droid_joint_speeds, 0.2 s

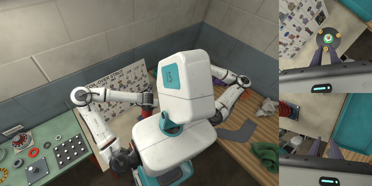R joints 104 76 -91 118 -81 100 22, 372 -349 1028, 0 -1 -100, 36 -93 0, 36. L joints 117 16 -96 129 -94 72 87, 337 -29 1044, 36 -21 -91, -50 -87 0, 25. Torso joints 388. Base. Camera -102 238 1856, 54 -27 -80, -42 -91 2

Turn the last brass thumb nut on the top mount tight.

[0.00, 0.00, 0.00, 0.00, 0.00, 0.00, 0.01, 0.72, 0.02, -0.38, 0.02, -0.67, 0.79, 0.38, 0.65, 0.81, 0.001, 0.000, 0.000, 0.00]
